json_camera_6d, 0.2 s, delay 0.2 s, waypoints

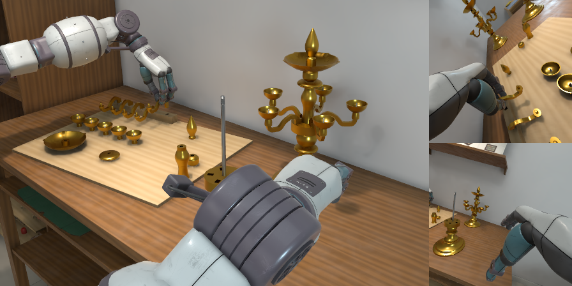R 105 108 675, 5 56 83, 64 -66 40, 119, tips 21 -14 152, 30 130 154, 6 130 155. L -172 -146 1653, 13 85 51, -82 -20 54, 3, tips 22 -45 153, 33 -69 154, 9 -68 155. Base. Camera 664, -3 -91 -42
{"right": {"position": [0.105, 0.108, 0.675], "rotation": [-0.770, -0.505, 0.390, 0.636, -0.660, 0.401], "gripper": 0.119, "thumb": [0.021, -0.014, 0.152], "index": [0.030, 0.130, 0.154], "middle": [0.006, 0.130, 0.155]}, "left": {"position": [-0.172, -0.146, 1.653], "rotation": [-0.562, 0.483, -0.671, -0.817, -0.197, 0.543], "gripper": 0.003, "thumb": [0.022, -0.045, 0.153], "index": [0.033, -0.069, 0.154], "middle": [0.009, -0.068, 0.155]}, "base": [0.000, 0.000, 0.000]}

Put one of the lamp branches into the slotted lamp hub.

{"right": {"position": [0.105, 0.108, 0.675], "rotation": [-0.770, -0.505, 0.390, 0.636, -0.660, 0.401], "gripper": 0.119, "thumb": [0.021, -0.014, 0.152], "index": [0.030, 0.130, 0.154], "middle": [0.006, 0.130, 0.155]}, "left": {"position": [-0.171, -0.155, 1.636], "rotation": [-0.563, 0.483, -0.671, -0.816, -0.197, 0.543], "gripper": 0.000, "thumb": [0.023, -0.060, 0.148], "index": [0.033, -0.062, 0.152], "middle": [0.008, -0.061, 0.152]}, "base": [0.000, 0.000, -0.001]}
